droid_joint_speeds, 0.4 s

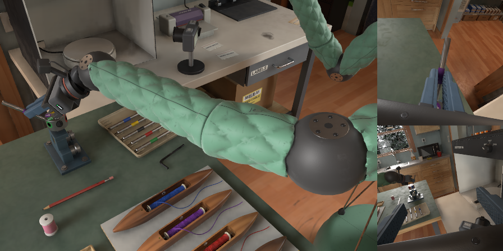R joints 5 30 30 135 -116 62 -11, 641 -462 322, 93 36 -7, 36 -93 2, 110. L joints 81 15 -87 58 -151 48 71, 1171 22 153, 86 0 -51, 4 -100 7, 9. Torso joints 642. Camera 807 681 643, -2 -77 -64, -100 2 0

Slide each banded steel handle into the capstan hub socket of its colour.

[0.00, 0.00, 0.00, 0.00, 0.00, 0.00, 0.00, 0.00, 0.00, 0.00, 0.00, 0.00, -0.01, 0.00, 0.00, 0.78, 0.000]
